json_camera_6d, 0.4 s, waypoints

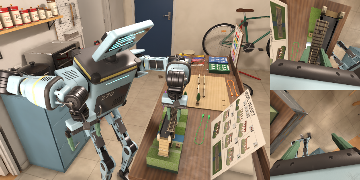R -206 210 828, 5 87 48, -74 35 -57, 110. L 186 134 949, 5 87 48, -95 -11 31, 33. Base. Camera 788, -5 -88 -48
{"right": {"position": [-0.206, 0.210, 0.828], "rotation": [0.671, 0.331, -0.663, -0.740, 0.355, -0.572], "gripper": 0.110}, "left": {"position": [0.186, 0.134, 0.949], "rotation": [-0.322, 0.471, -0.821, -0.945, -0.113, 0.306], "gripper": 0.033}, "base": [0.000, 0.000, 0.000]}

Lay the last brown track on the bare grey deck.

{"right": {"position": [-0.206, 0.210, 0.829], "rotation": [0.671, 0.331, -0.663, -0.740, 0.355, -0.571], "gripper": 0.110}, "left": {"position": [0.181, 0.136, 0.946], "rotation": [-0.327, 0.466, -0.822, -0.944, -0.115, 0.310], "gripper": 0.023}, "base": [0.000, 0.000, 0.000]}
